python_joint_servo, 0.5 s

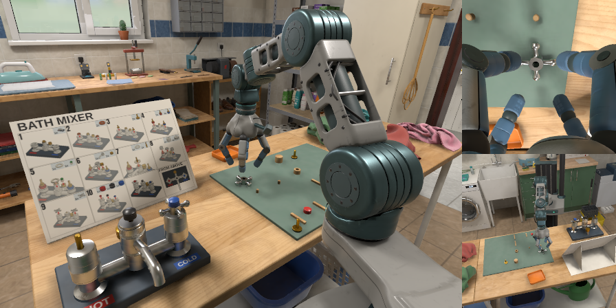R joints 2 -8 33 86 0 61 -59, 667 39 92, 0 0 -100, 43 90 0, 63, tips 0 -41 157, 41 0 157, 0 41 157, -41 0 157. Torso joints 571. Base. Camera -80 326 478, 87 -28 -41, -30 -95 2
arm.servo_j([0.033, -0.133, 0.581, 1.497, -0.003, 1.059, -1.022])
arm.gripper.move(0.063)
arm.move_thumb(0.000, -0.041, 0.157)
arm.move_index(0.041, 0.000, 0.157)
arm.move_middle(0.000, 0.041, 0.157)
arm.move_ring(-0.041, 0.000, 0.157)
torso.move(0.571)
base.move(0.000, 0.000, 0.000)

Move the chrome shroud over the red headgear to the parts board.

arm.servo_j([-0.102, -0.208, 0.295, 1.686, -0.003, 1.158, -0.806])
arm.move_index(0.042, 0.000, 0.157)
arm.move_ring(-0.043, 0.000, 0.157)
